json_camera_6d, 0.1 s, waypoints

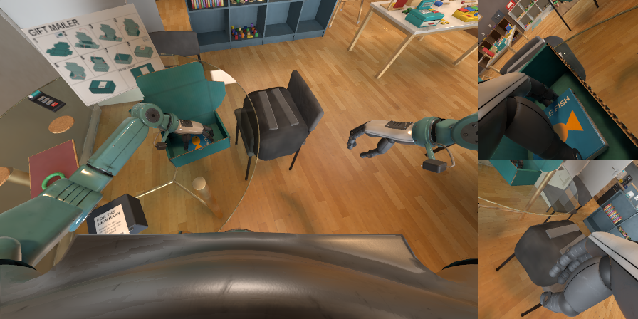R 363 -31 487, 0 47 88, -57 -72 39, 24, tips 15 27 124, 21 66 125, 4 66 125. L -166 -68 654, 1 47 88, -90 38 -19, 96, tips 15 9 124, 21 -102 125, 4 -102 125. Base. Head 0 62. Camera 564, 0 -47 -88
{"right": {"position": [0.363, -0.031, 0.487], "rotation": [-0.818, 0.507, -0.271, -0.575, -0.722, 0.386], "gripper": 0.024, "thumb": [0.015, 0.027, 0.124], "index": [0.021, 0.066, 0.125], "middle": [0.004, 0.066, 0.125]}, "left": {"position": [-0.166, -0.068, 0.654], "rotation": [0.426, 0.797, -0.428, -0.905, 0.383, -0.187], "gripper": 0.096, "thumb": [0.015, 0.009, 0.124], "index": [0.021, -0.102, 0.125], "middle": [0.004, -0.102, 0.125]}, "base": [0.000, 0.000, 0.000], "head": [-0.001, 1.080]}

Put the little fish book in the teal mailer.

{"right": {"position": [0.363, -0.032, 0.487], "rotation": [-0.819, 0.507, -0.271, -0.574, -0.723, 0.384], "gripper": 0.024, "thumb": [0.015, 0.028, 0.124], "index": [0.021, 0.067, 0.125], "middle": [0.004, 0.066, 0.125]}, "left": {"position": [-0.166, -0.068, 0.654], "rotation": [0.426, 0.798, -0.427, -0.905, 0.383, -0.187], "gripper": 0.083, "thumb": [0.014, 0.009, 0.124], "index": [0.021, -0.103, 0.125], "middle": [0.004, -0.103, 0.125]}, "base": [0.000, 0.001, -0.001], "head": [-0.002, 1.074]}
